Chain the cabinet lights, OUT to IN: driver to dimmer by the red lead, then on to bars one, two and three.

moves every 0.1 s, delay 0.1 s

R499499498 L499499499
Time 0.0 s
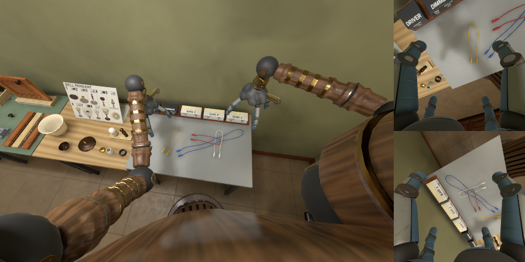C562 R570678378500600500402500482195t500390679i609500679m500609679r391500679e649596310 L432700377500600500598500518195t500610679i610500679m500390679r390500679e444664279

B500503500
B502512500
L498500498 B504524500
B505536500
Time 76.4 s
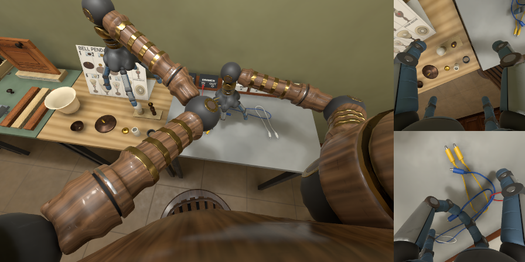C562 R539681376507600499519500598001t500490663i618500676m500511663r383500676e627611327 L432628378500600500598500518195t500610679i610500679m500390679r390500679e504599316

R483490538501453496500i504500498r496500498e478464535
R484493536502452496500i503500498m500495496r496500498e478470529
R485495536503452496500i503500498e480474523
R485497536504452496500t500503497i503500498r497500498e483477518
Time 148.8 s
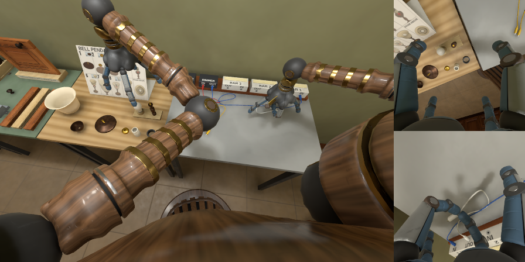C562 R606678377513599500499501600001t500490663i624500673m500511663r376500673e658570302 L431628377500600500598500518195t500610679i610500679m500390679r390500679e504599316

R504497524501456497500e495487511
R504498524502456497500e497488507
R504499526503456498500e497491506
R505500526503458498500e498494505
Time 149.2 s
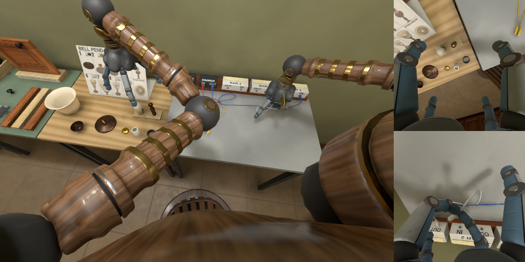C562 R608678387514599509444501583001t500490663i625500672m500511663r375500672e657564306 L431628377500600500598500518195t500610679i610500679m500390679r390500679e504599316

R505500526503461499500e498497504
R505503525503466499500
R504507523503472499500
R503512516502483500500
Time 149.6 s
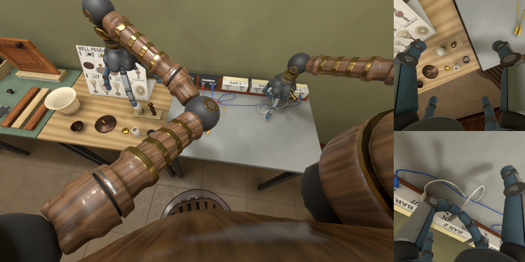C562 R611679401507598520404500529001t500490663i625500672m500511663r375500672e656562308 L431628377500600500598500518195t500610679i610500679m500390679r390500679e504599316

R501515509
R500512504
R499507501
R499503498
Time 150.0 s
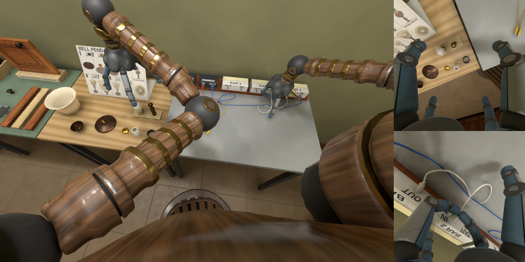C562 R611685407503597522401500514001t500490663i625500672m500511663r375500672e654567310 L431628377500600500598500518195t500610679i610500679m500390679r390500679e504599316

hold
hold
hold
hold
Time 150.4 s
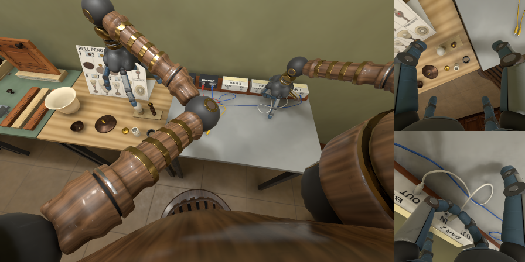C562 R611686407503597523401500515001t500490663i625500672m500511663r375500672e654568310 L431628377500600500598500518195t500610679i610500679m500390679r390500679e504599316

R501501500500499500500i502500499m500496497r499500499
R502503501499499500500t500502498i503500498r497500499
R503506501496499500500i504500498r497500498
R503507501494500500500i504500498r497500499e491505514
R502505500493500501500i503500498r499500499e490503516
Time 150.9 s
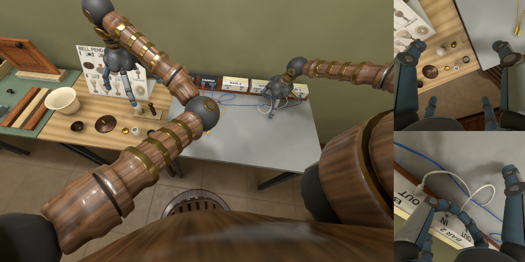C562 R612687407503598521401500514001t500490663i627500671m500511663r371500670e654569311 L431628377500600500598500518195t500610679i610500679m500390679r390500679e504599316

R501503499493500501500t500502499i502500498m501497498
R501502498494500501500i502500498r502500501
R499501498496500500500r502500502
R499500498497500500500
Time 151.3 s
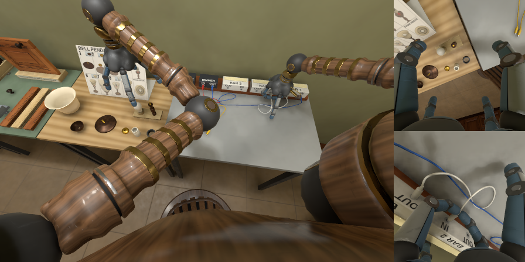C562 R614690407501599511401500513002t500489663i631500669m500511663r364500665e651569315 L431628377500600500598500518195t500610679i610500679m500390679r390500679e504599316

R499500499i502500499m500497498r504500503
R500501500499500500500r503500502
R500501501r502500501
R500500502r503500502
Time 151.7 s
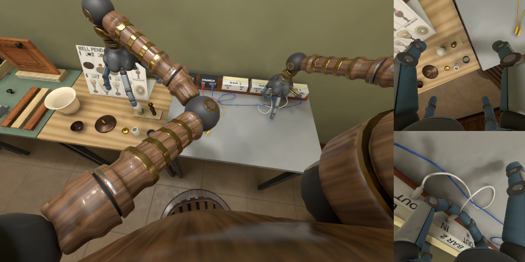C562 R614690408501599510401500513002t500489663i633500667m500511663r363500665e650569317 L432628377500600500598500518195t500610679i610500679m500390679r390500679e504599316

R500499502
R499499502
R499498502
R499498502
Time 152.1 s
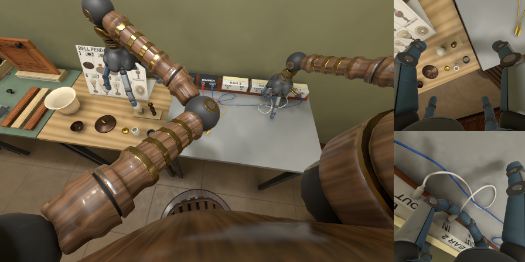C562 R614690409501600509401500513002t500489663i634500667m501511663r364500665e650570317 L431628377500600500598500518195t500610679i610500679m500390679r390500679e504599316

hold
hold
hold
hold
R499499503502500500500t500504497i498500501m499494496r503500502
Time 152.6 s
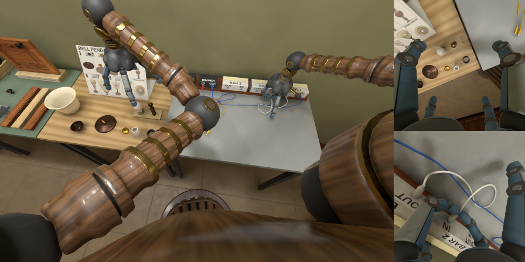C562 R614690409501600509401500513002t500489663i634500667m501511663r365500666e649570318 L431628378500600500598500518195t500610679i610500679m500390679r390500679e504599316

R499499504504500500500i493500504r508500505
R500498504505500499500t500505497i492500505r508500505
R500497504504500499500i492500505m499494496r508500505
R500497506503500500500i492500505r508500505
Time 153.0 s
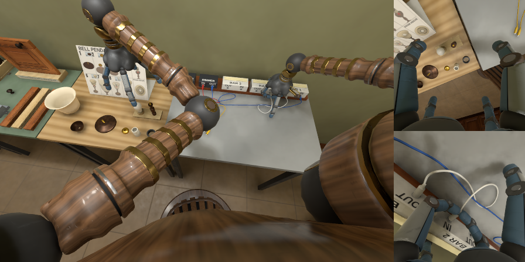C562 R614690410502599514401500514001t500489663i627500671m502510663r371500670e650570317 L431628378500600500598500518195t500610679i610500679m500390679r390500679e504599316

R500498507502500500500i491500504r508500505
R499497508i493500504r509500505
R499497508i494500503
R499499506
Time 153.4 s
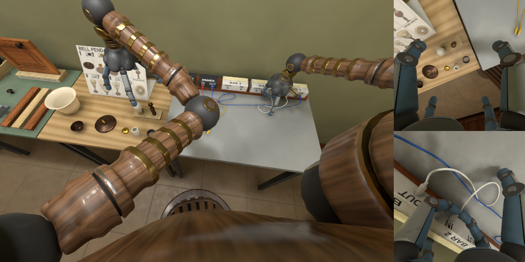C562 R614690412502599516401500514001t500489663i618500676m503510663r378500674e650571317 L431628378500600500598500518195t500610679i610500679m500390679r390500679e504599317

R499500504r505500502
R499500504
R499501503
R498500501r505500502
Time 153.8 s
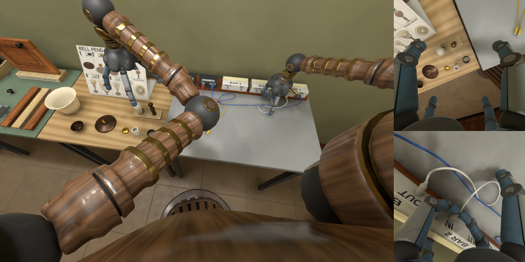C562 R614690412502599516401500514001t500489663i616500677m503510663r380500675e650571317 L431628378500600500598500518195t500610679i610500679m500390679r390500679e504599317

R498499498
R498498496e500498500
R498498495e500498500
R497498495
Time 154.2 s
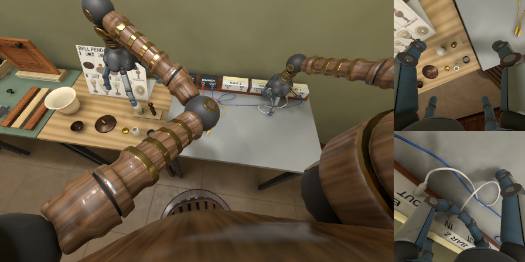C562 R614690411502599516401500514001t500489663i616500677m501510663r379500674e651570316 L431628378500600500598500518195t500610679i610500679m500390679r390500679e504599316

hold
hold
hold
hold
Rt500503497i502500499m500494496r503500502
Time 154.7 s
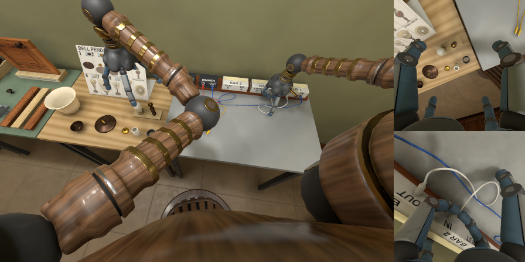C562 R614690410502599516401500514001t500490664i616500677m500510663r379500674e651569315 L431628377500600500598500518195t500610679i610500679m500390679r390500679e504599316

Rt500498498i514500492m500500497r491500496
Rt500493499i522500487m500506499r481500488
Rt500491500m500509500r488501492
Ri516500489m500509502r484501488
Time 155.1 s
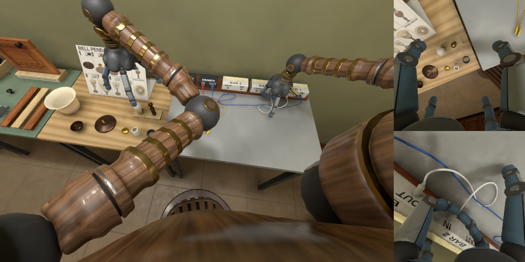C562 R614690410502599516401500514007t500486662i631500669m500513661r367499668e651569315 L431628377500600500598500518195t500610679i610500679m500390679r390500679e504599316

Ri512500491m500505501r489500492
hold
hold
hold
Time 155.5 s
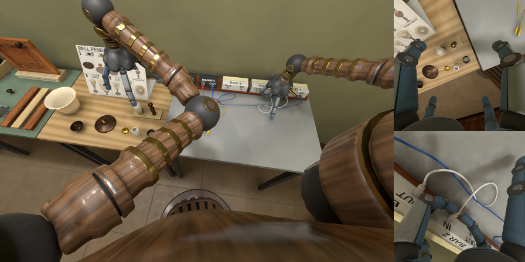C562 R614690410502599516401500514019t500480663i645500659m500519663r355500658e651569315 L431628377500600500598500518195t500610679i610500679m500390679r390500679e504599316

Ri502500498
R500497499
R500495499
R499491498
R498485496
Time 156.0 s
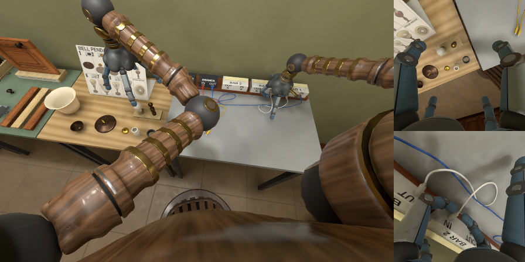C562 R614689410502599516401500514019t500480663i644500659m500519663r356500659e651569315 L431628377500600500598500518195t500610679i610500679m500390679r390500679e504599316

R499478494
R498474492e503483496
R496475490500498500500
R491480487500494500500
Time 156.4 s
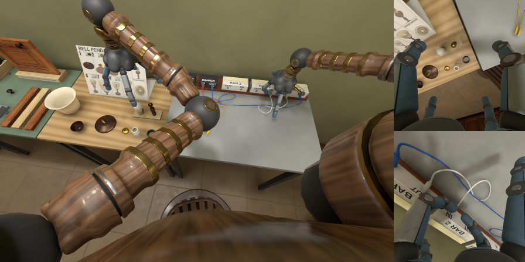C562 R613680408502599516401500513019t500480663i644500659m500519663r356500659e653564313 L431629377500600500598500518195t500610679i610500679m500390679r390500679e504600316

R479486480499486500500
R463487472498476500500
R450489467498467500500e498489502
R443492466497460499500e493491511
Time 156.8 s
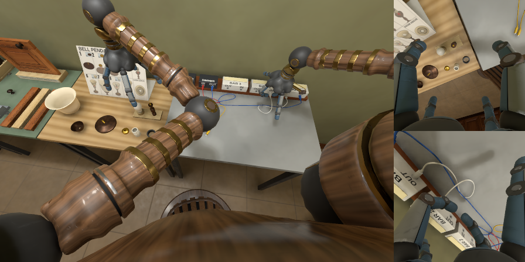C562 R604675400499599515400500492019t500480663i644500659m500519663r356500659e655558310 L431629377500600500598500518195t500610679i610500679m500390679r390500679e504599316

R439496466497455499500e489495517
R438498468497452499500e485496523
R437501469497450498500e480500530
R437502470497448498500e475500535
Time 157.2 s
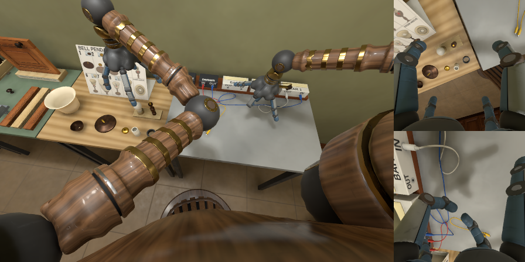C562 R576672384493599508433501426019t500480663i644500659m500519663r356500659e651553316 L431628378500600500598500518195t500610679i610500679m500390679r390500679e504599316

R437505469498448497500e469502539
R437506469499448497500e462504542
R436506470499450497500e458505543
R437508470500452497500e452508543
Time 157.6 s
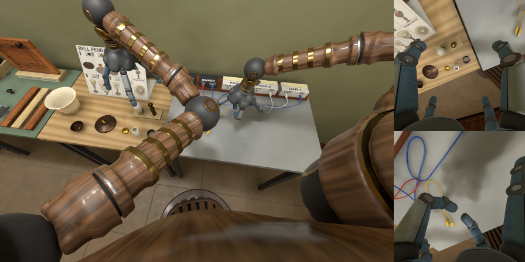C562 R548675371495600500506501400019t500480663i644500659m500519663r356500659e638553332 L432628377500600500598500518195t500610679i610500679m500390679r390500679e504599316

R439511470500454498500e448510541
R440513470501458498500e446512538
R447513474501466499500e450513531
R456513478501475499500e455515524
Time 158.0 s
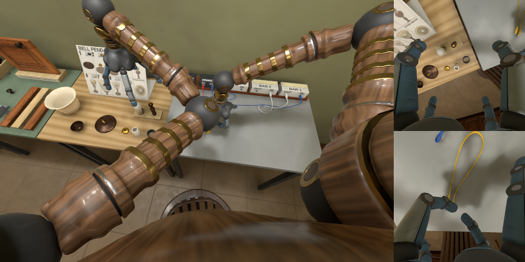C562 R523680358499600499567500426019t500480663i644500659m500519663r356500659e615556350 L432628377500600500598500518195t500610679i610500679m500390679r390500679e505599315

R469512485501483500500e467512516
R482510491501490500500e480509509
R492508495500495501500
hold
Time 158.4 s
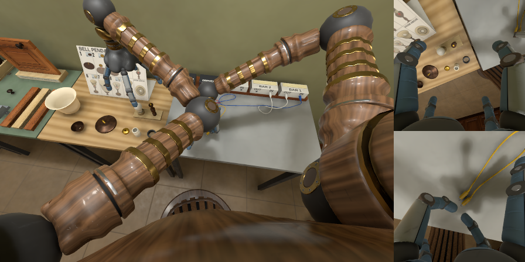C562 R512686353501600500582500443019t500480663i644500659m500519663r356500659e600561358 L432629377500600500598500518195t500610679i610500679m500390679r390500679e505599315

hold
hold
hold
hold
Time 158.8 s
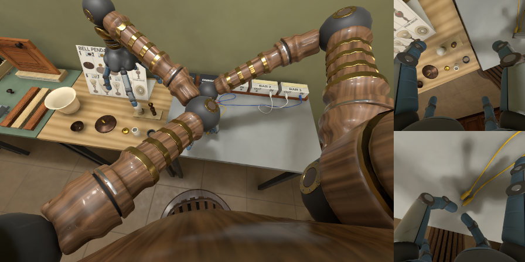C562 R511686353500600500583500444019t500480663i644500659m500519663r356500659e600562358 L432628377500600500598500518195t500610679i610500679m500390679r390500679e505599315

hold
hold
R502502505t500501499i502500498m500498499
R505505511t500503498i499500500m500495497r501500501
R508510516499499501500t500501499i502500498m500499499r499500498
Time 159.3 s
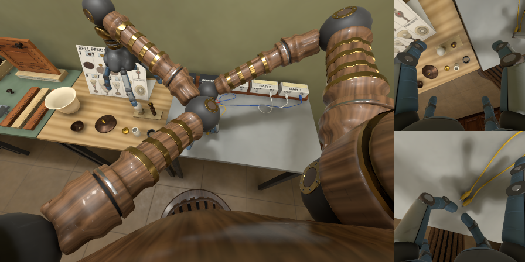C562 R511687354500600500583500444019t500481663i644500660m500519663r356500659e600562358 L432628377500600500598500518195t500610679i610500679m500390679r390500679e505599315

R509515520498499501500t500502499i501500499m500497498r500501500
R508518516498499501500t500500501m500502502r497500497
R505519510i505500496
R502517504r496500496
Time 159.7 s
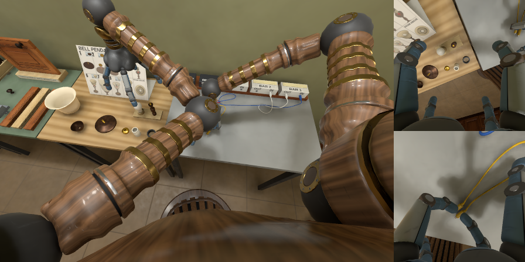C562 R515692361499600498583500445014t500482662i641500662m500516661r358500661e603565356 L432628377500600500598500518195t500610679i610500679m500390679r390500679e505599315

R500513501r496500496
R499509499
R499506499
Rr497500497
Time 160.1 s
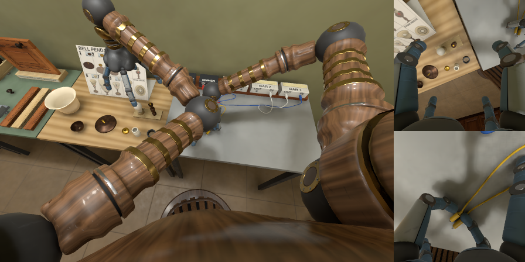C562 R516699363498600497584500445016t500482663i645500658m500518663r357500660e603570356 L432628377500600500598500518195t500610679i610500679m500390679r390500679e505599315

hold
Rt500502500m500499501
Rt500505500m500496501
Rm500501501
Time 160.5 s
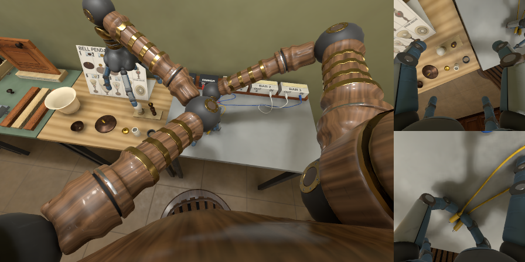C562 R516700363498600497584500445015t500483663i646500658m500518662r358500661e602571357 L432628377500600500598500518195t500610679i610500679m500390679r390500679e505599316

Rt500505500
Rt500505500
hold
R499500499t500505500
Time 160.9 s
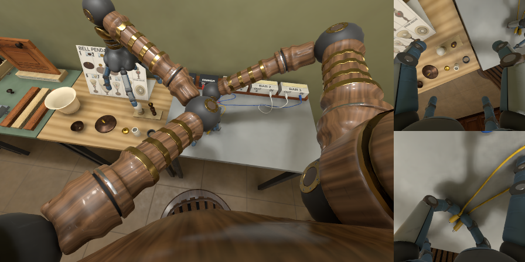C562 R516700363498600497584500445010t500488663i646500658m500517662r358500661e602571357 L432628377500600500598500518195t500610679i610500679m500390679r390500679e505599316

Rt500504500m500501501
Rt500504500
Rt500504500
Rt500504501m501501501
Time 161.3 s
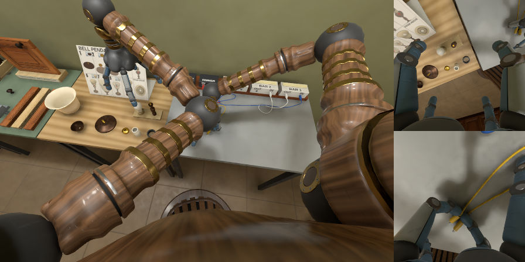C562 R516700363498600497584500445004t500494663i646500658m499518662r358500661e602571357 L432628377500600500598500518195t500610679i610500679m500390679r390500679e505599316

Rt500500499i499500500m501499500
Rt500502497i497500503m501495498r499500499
Rt500503495i492500506m501492496r504500503
Rr507500505
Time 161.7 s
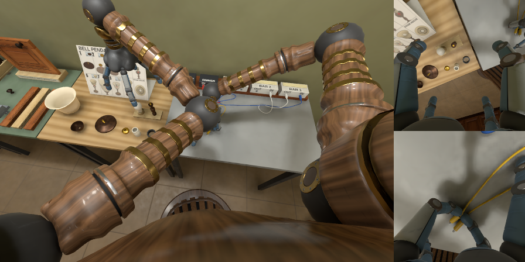C562 R516700363498600497584500445002t500496662i645500659m500518661r358500661e603571356 L432628377500600500598500518195t500610679i610500679m500390679r390500679e505599316

Rt500502499i491500508m500497499r505500504
hold
R499501498i496500503r497500498
Rr498500498
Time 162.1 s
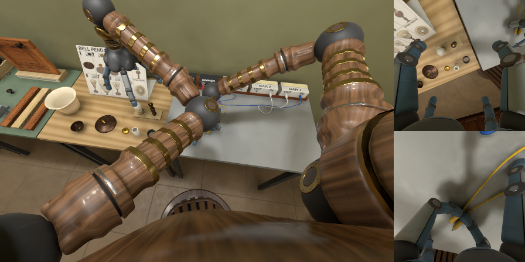C562 R516699363499600498584500445000t500496662i640500663m500516661r367500668e602570357 L432628377500600500598500518195t500610679i610500679m500390679r390500679e505599316

Ri495500504
hold
R499499498r502500501
R499496498i497500503r504500503
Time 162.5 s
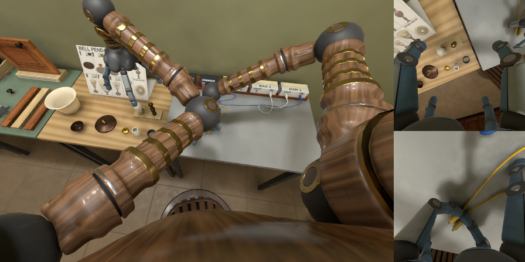C562 R516700363499600498584500445000t500497662i640500663m500516661r365500667e602570357 L432628377500600500598500518195t500610679i610500679m500390679r390500679e505599316

R499492498t500502498m500496498r505500503
R500489499i496500503m500496497r506500504
R500486499t500501499i497500502m500497499r505500503e501490500
R499484498i499500500m500498499r504500502
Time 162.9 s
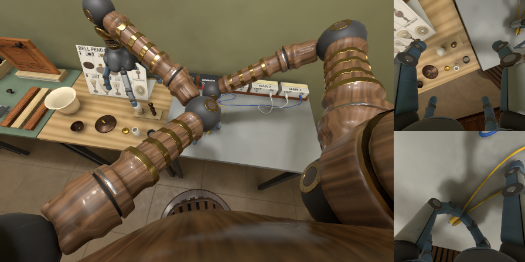C562 R516697363498600498584500445000t500497662i636500666m500516662r369500669e603568356 L432628377500600500598500518195t500610679i610500679m500390679r390500679e505599315

R499484499i502500499r502500501
R499487499r500500499
R499493499i506500496r498500499
R499497499
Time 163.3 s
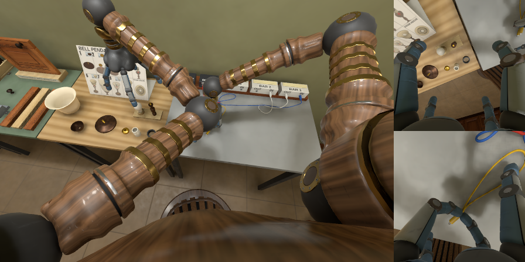C562 R516691363498600498584500445000t500496662i631500670m500516662r374500672e604564356 L432628377500600500598500518195t500610679i610500679m500390679r390500679e505599315

hold
hold
hold
R502494500500503500500i501500499m500499499r499500499
